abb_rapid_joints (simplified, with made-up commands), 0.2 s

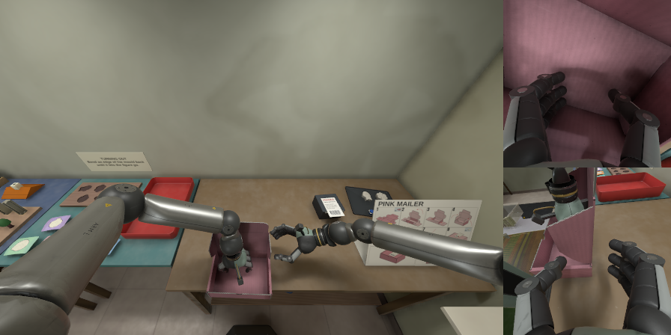R joints 52 61 -92 104 -21 25 127, 425 -101 143, 3 88 -47, 100 -3 0, 65, tips 0 -42 145, 23 41 147, 0 41 146, -23 41 147. L joints 71 19 -115 99 -61 -23 93, 388 63 21, 1 -1 -100, -25 97 -1, 65, tips 0 43 145, 23 -41 147, 0 -40 147, -23 -41 147. Torso joints 867. Base. Head 0 41. Camera 136 -2 801, 75 0 -66, 0 -100 0
T_ROB_R: MoveAbsJ [51.8,60.6,-92.3,103.6,-21.1,25.4,127.2], v10, fine, tool0;
T_ROB_R: g_MoveTo 64.8;
T_ROB_R: Set_thumb [0.0,-41.6,145.1];
T_ROB_R: Set_index [23.0,41.3,146.9];
T_ROB_R: Set_middle [0.0,40.9,146.3];
T_ROB_R: Set_ring [-23.0,41.0,146.5];
T_ROB_L: MoveAbsJ [71.1,18.7,-114.7,99.1,-61.2,-22.9,93.0], v10, fine, tool0;
T_ROB_L: g_MoveTo 64.6;
T_ROB_L: Set_thumb [0.0,42.7,145.1];
T_ROB_L: Set_index [23.0,-41.5,146.9];
T_ROB_L: Set_middle [0.0,-39.7,146.7];
T_ROB_L: Set_ring [-23.0,-41.2,146.9];
Set_torso [866.8];
Set_base [0.0,0.0,0.0];
Set_head [0.0,41.4];

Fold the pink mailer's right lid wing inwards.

T_ROB_R: MoveAbsJ [52.5,60.8,-92.4,103.8,-21.9,25.5,127.0], v20, fine, tool0;
T_ROB_R: g_MoveTo 65.5;
T_ROB_R: Set_thumb [0.0,-42.1,145.1];
T_ROB_R: Set_index [23.0,40.7,147.1];
T_ROB_R: Set_middle [0.0,41.3,146.4];
T_ROB_R: Set_ring [-23.0,41.3,146.7];
T_ROB_L: MoveAbsJ [70.3,18.5,-115.4,98.1,-60.3,-23.9,92.4], v30, fine, tool0;
T_ROB_L: g_MoveTo 68.5;
T_ROB_L: Set_thumb [0.0,44.8,145.2];
T_ROB_L: Set_index [23.0,-48.4,148.5];
T_ROB_L: Set_middle [0.0,-40.1,146.7];
T_ROB_L: Set_ring [-23.0,-40.9,147.1];
Set_torso [865.9];
Set_base [0.0,-0.1,0.0];
Set_head [0.0,41.5];
